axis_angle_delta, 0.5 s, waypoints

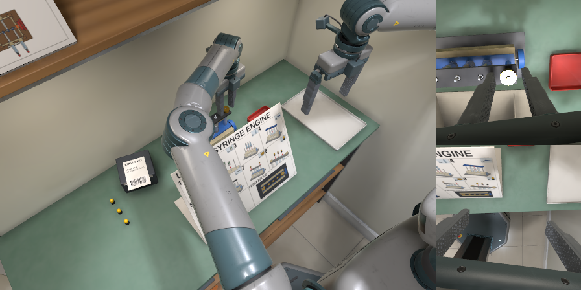R 482 -203 366, 0 0 -100, 0 -100 0, 128. L 736 -35 175, 0 0 -100, 27 -96 0, 44. Base. Camera 138 333 977, 49 -27 -83, -49 -87 0

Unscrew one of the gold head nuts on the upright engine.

right position: 0.0 0.0 0.0; rotation: -0.66 -0.75 -0.05 0.1
left position: 0.0 0.0 0.0; rotation: 0.01 0.01 1.00 11.4; gripper: 0.0
base: 0.0 0.0 0.0
